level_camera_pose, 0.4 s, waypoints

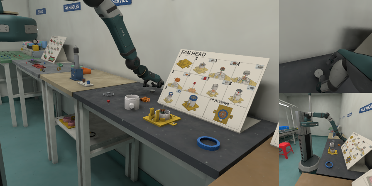R 89 310 1211, 2 82 57, 100 0 -3, 25, tips 17 19 107, 16 75 108, 7 43 74. Base. Camera 343, 1 27 96, 100 -4 0
R522577553502582557600500497025t500500500i500500500m500500500 B500500500

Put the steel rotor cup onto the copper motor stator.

R522587559501582557600500499025
